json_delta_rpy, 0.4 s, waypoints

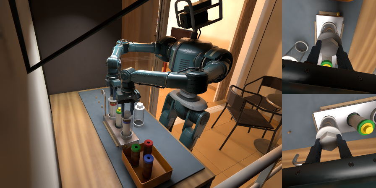R 502 -103 201, 0 1 -100, -5 100 1, 35. L 504 97 200, 0 0 -100, 99 -16 0, 35. Base. Camera 824 744 671, -47 -77 -44, -87 49 7

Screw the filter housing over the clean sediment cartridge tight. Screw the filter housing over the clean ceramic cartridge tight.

{"right": {"position": {"x": 0.2, "y": 0.1, "z": -0.2}, "rotation": {"roll": -0.4, "pitch": 1.1, "yaw": -47.4}, "grip": 0.00}, "left": {"position": {"x": 0.2, "y": 0.1, "z": 0.2}, "rotation": {"roll": -0.5, "pitch": 0.1, "yaw": -40.9}, "grip": 0.00}, "base": {"forward": -0.5, "left": 0.0, "turn_left": 0.0}}
